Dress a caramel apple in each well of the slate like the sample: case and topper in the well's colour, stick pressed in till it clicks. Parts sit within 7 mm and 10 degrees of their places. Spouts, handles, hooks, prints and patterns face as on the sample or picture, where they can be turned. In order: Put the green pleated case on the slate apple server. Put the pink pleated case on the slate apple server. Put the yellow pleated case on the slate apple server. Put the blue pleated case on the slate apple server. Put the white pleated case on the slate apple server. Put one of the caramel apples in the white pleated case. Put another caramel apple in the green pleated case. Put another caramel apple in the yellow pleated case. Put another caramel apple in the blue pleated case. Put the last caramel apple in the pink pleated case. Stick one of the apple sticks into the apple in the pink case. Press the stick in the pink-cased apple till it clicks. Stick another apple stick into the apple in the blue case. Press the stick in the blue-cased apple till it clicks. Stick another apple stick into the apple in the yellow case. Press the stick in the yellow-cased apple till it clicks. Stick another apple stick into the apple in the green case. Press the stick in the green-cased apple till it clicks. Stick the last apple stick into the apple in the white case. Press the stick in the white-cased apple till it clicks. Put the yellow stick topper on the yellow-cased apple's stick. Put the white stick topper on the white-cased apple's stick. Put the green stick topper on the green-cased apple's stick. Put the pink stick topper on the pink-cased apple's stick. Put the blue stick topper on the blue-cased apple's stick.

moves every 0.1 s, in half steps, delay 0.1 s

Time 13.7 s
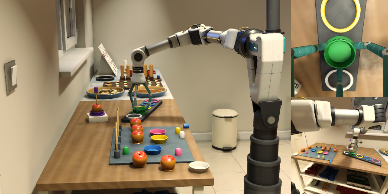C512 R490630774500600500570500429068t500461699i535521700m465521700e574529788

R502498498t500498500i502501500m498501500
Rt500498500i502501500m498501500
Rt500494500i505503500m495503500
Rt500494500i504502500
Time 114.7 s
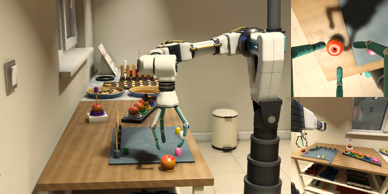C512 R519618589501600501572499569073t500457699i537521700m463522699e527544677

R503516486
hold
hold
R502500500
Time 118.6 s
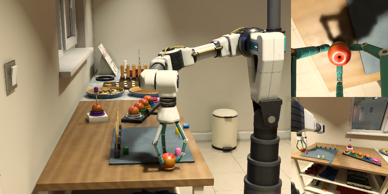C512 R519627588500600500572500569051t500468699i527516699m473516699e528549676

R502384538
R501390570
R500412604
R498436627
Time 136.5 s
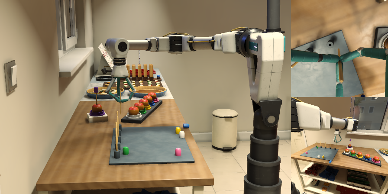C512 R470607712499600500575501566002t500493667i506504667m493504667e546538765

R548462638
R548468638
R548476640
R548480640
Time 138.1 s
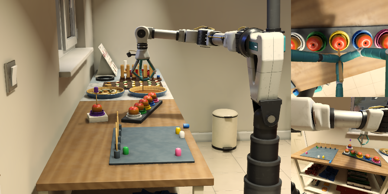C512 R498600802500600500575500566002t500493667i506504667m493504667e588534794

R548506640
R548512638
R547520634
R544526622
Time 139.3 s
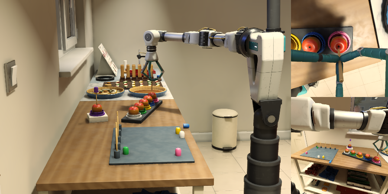C512 R510608840500600500575500566002t500493667i506504667m493504667e589535794

hold
R500504496504500498500
R497514494508500495500t500501500
R497524494
R499530494
R502532496
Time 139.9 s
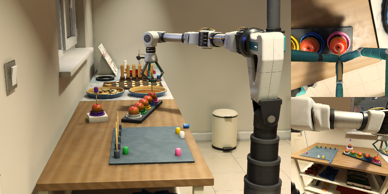C512 R509611840502600503575497566002t500493668i506504667m493504667e587536794

R504534496
R504536496
R504534496i497498498m503499498
R504524498t500501500i499499500m501500500
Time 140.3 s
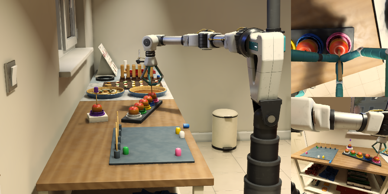C512 R509617840502600503575496566002t500493668i506504667m493504667e587538794

Rt500499500i501500500m499500500
Rt500498500i501501500m499501500
Rt500498500i502501500m498501500
Rt500497500i502502500m498501500
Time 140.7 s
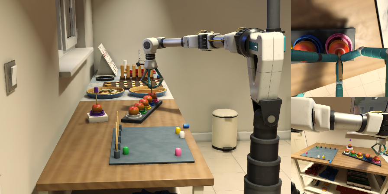C512 R509619840502600503575496566006t500491668i508504667m491505667e587539794

Rt500495500i504502500m496502500
Ri503502500m498501500
Rm499501500
hold
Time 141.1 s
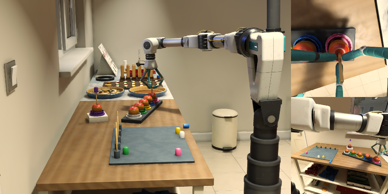C512 R509619840502600503575496566014t500486668i511506668m488506667e587539794

R504494496
R504480496
R504462496
R506434495
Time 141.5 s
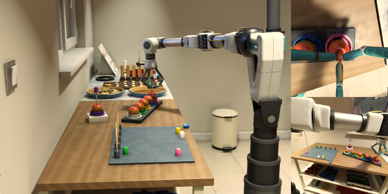C512 R509618840502600503575496566015t500486668i512507668m488507667e587538794

R506414495498500502500
R506416495496500502500
R504428496494500505500
R504454498494500503500
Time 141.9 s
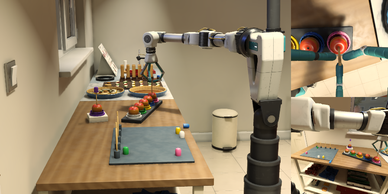C512 R510607840501600502575498566015t500486668i512507668m488507667e589535794

hold
hold
hold
hold
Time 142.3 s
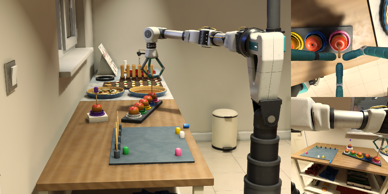C512 R510603840500600500575500566015t500486668i512507668m488507667e588534794

hold
hold
R501496494
hold
hold
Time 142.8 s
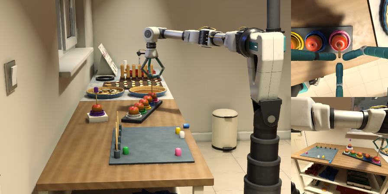C512 R510603839500600500575500566015t500486668i512507668m488507667e588534794

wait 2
Rt500505500i496497500m504498500
hold
Rt500505500i495497500m504498500
Rt500505500i495498500m504497500
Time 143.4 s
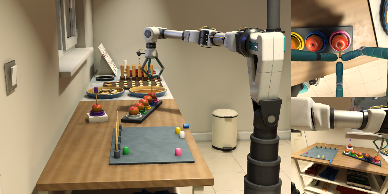C512 R510603839500600500575500566006t500491668i508504668m492505667e588534794

Rt500505500i495498500m504497500
Rt500505500i496498500m504498500
R504500498t500503498i497498498m503499498
R506510497t500504497i495497497m504498497
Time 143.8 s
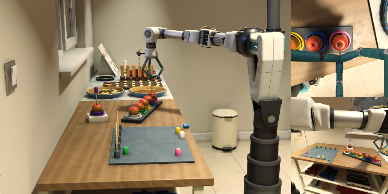C512 R510603839500600500575500566000t500495669i505503669m494503668e588534794

R506518499m504497497
R506524499
R504526498
R504532498t500508495i491495495m509495495
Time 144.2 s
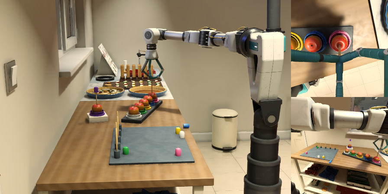C512 R510605839500600500575500566000t500495667i504503667m495503667e588535794

R502532498t500517488i480488486m520489487
Rt500525481i471482477m529483477
R504530502t500525481i469481476m530482477
Rt500522484i471482479m528483479
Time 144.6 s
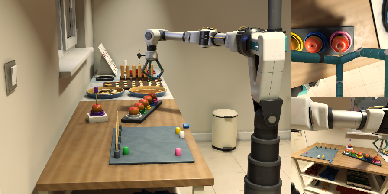C512 R510606839499600500575501566000t500498663i504503664m495503663e588535794

Rt500519488i474484483m526485484
R504526504t500517490i477486486m523487487
Rt500514493i480488490m520488490
Rt500512495i483489492m516490493
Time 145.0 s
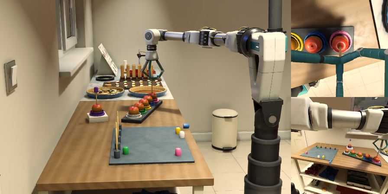C512 R510606839499600500575501566000t500498663i504503664m495503664e587536794

Rt500509497i486491495m513492495
Rt500506499i490493498m510494498
Rt500503501i493496500m506496500
Ri494496500m505497500
R504526502m506497500
R504518502i493495500m506496500
R506510501t500504500i493495499
R504500502t500500501i497497501m503498501
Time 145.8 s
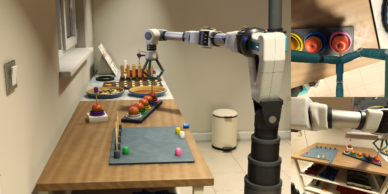C512 R510606839499600500575501566000t500497664i504503665m495503665e587535794

R506488499t500493502i504501502m496502502
R504474496t500489502i508504502m492504502
R503458486i509506502m492505502
R493450450i507505502
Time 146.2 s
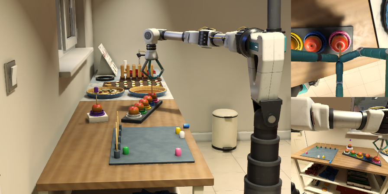C512 R510605840500600500575500566011t500487667i510505667m490506667e588535794

R481452409i502501500e515488505
R472464376e513488505
R466474359e508492501
R465486351e498498498
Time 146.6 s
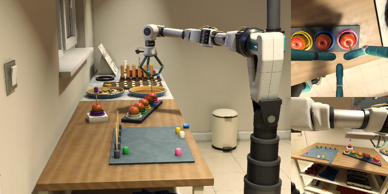C512 R506598827500600500575500566018t500485667i514508667m487508667e591533795

R463492347e487502495
R463496347e479504492
R463496347e469506489
R463498349
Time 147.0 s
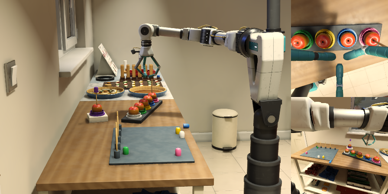C512 R500597804500600501575500566018t500485667i514508667m487508667e589533795

R465498349
R465498349
R463498349
R463498349
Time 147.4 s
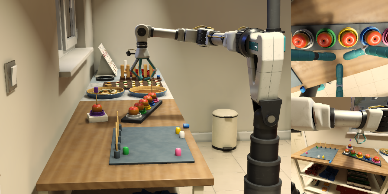C512 R494597780500600500575500566018t500485667i514508667m487508667e581533792

R463498349
R463496349
R463496349e425502457
R463496347e425500453
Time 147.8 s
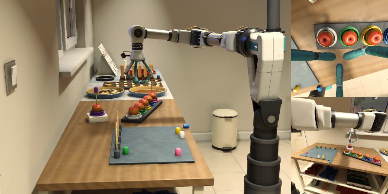C512 R488597757500600500575500566018t500485667i514508667m487508667e570534786

R463496347
R463498349
R463498349
R463500349
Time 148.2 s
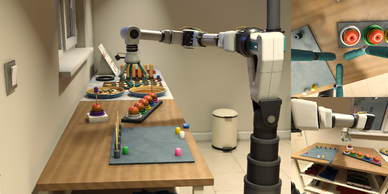C512 R482597734501600500575500566018t500485667i514508667m487508667e557534777

R463502349
R463506349
R463512351
R465520351
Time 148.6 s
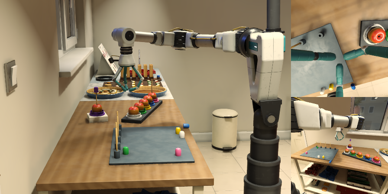C512 R476598711501600500575499566018t500485667i514508667m487508667e544535763

R465528353500500502500
R468536358
R469540370
R478544404
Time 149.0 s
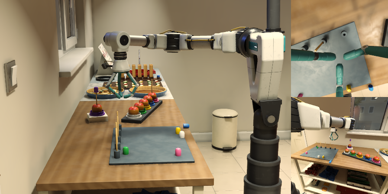C512 R470602688501600500575499566018t500485667i514508667m487508667e534537747

R486544437
R495532468
R499518486
hold
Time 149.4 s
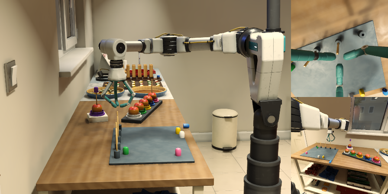C512 R468609678500600500575500566018t500485667i514508667m487508667e531540741

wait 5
R502498500
hold
hold
R504512500
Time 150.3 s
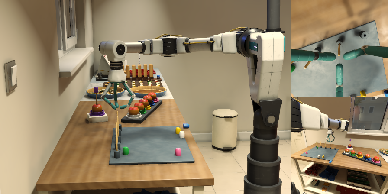C512 R467610678500600500575500566018t500485667i514508667m487508667e531540741

R504526500
R504550500
R504564500t500502500i498499500m502499500e502526500
R502570498t500502499i498499499m502499499
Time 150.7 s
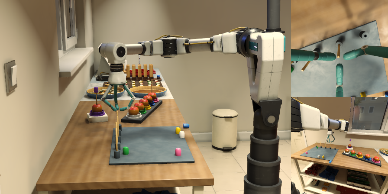C512 R468614678500600500575500566018t500485667i514508667m487508667e531543741

R502564498t500503498i496498498m504498498
R502554498t500501500i499500500m501499500
R504542498t500502499i497499499m502498499
R504526500t500499501i501500501m499500501
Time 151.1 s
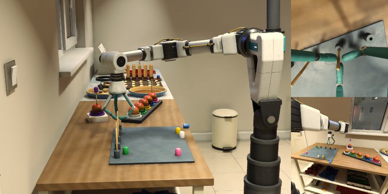C512 R468625678500600500575500566011t500488666i511506666m490506666e531547741

Rt500499501i501500501m499501501
R502504498
Rt500502501i498499501m502499501
Rt500505500i496498500m504498500
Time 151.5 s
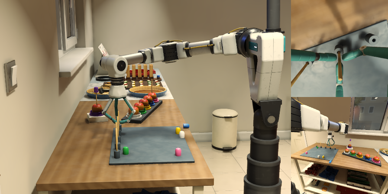C512 R468627678500600500575500566012t500487667i511506667m489506667e532548741

Rt500505500i496498500m504497500
Rt500505500i496498500m504497500
Rt500501500i499500500m500500501
Rt500502498i498498498m503499498
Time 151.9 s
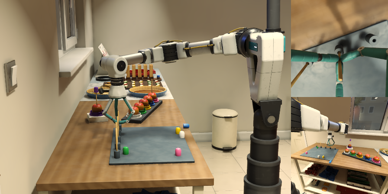C512 R468627678500600500575500566003t500493668i507504668m493504668e532548740

Rt500503497i497498497m504498496
Ri496497498m505497497
Rt500503499m504498498
hold
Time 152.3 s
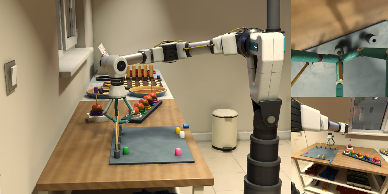C512 R468627678500600500575500566002t500493667i507504667m494504667e532548740

Ri496498498
hold
hold
R502480500
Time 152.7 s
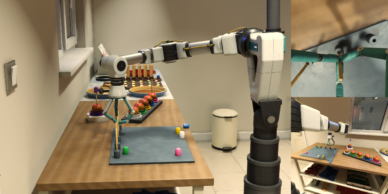C512 R468627678500600500575500566002t500493667i507504667m494504667e532548740

R502462500
R502442498
R504430502
R508416517
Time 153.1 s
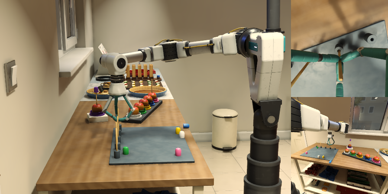C512 R468622678500600500575500566002t500493667i507504667m494504667e531545741

R514408539
R521416574
R528430604
R534446625
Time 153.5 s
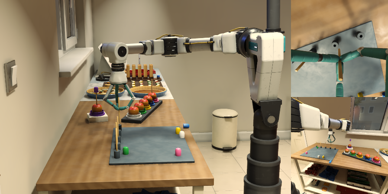C512 R470609685500600500575500566002t500493667i507504667m494504667e535539749

R537456635
R540462639
R540468639
R540474641
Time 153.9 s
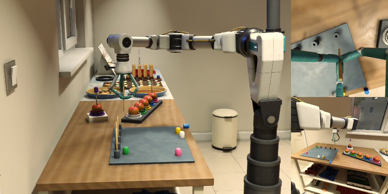C512 R475603707499600500575501566002t500493667i507504667m494504667e545536765

R540480641
R540484641
R540490641
R540492643
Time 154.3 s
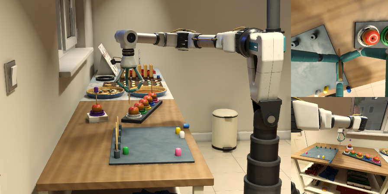C512 R480600729500600500575500566002t500493667i507504667m494504667e558536777

R540496643
R540496643
R540498643e577492547
R540498643
